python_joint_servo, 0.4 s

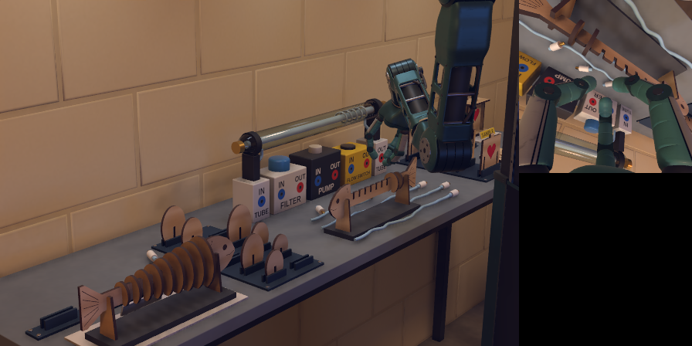R joints 89 2 120 -19 -82 -127, 83 -395 159, 23 -26 -94, 75 66 0, 24, tips 0 -22 153, 16 9 152, -17 10 152. Torso joints 833. Base. Camera 781 1484 711, -20 -94 -29, -98 20 0
arm.servo_j([1.558, 0.035, 2.092, -0.326, -1.424, -2.223])
arm.gripper.move(0.024)
arm.move_thumb(0.000, -0.022, 0.153)
arm.move_index(0.016, 0.009, 0.152)
arm.move_middle(-0.017, 0.010, 0.152)
torso.move(0.833)
base.move(0.000, 0.000, 0.000)

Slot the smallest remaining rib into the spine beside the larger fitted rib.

arm.servo_j([1.439, -0.076, 2.208, -0.193, -1.386, -2.383])
arm.gripper.move(0.023)
arm.move_thumb(0.000, -0.020, 0.153)
arm.move_index(0.017, 0.009, 0.152)
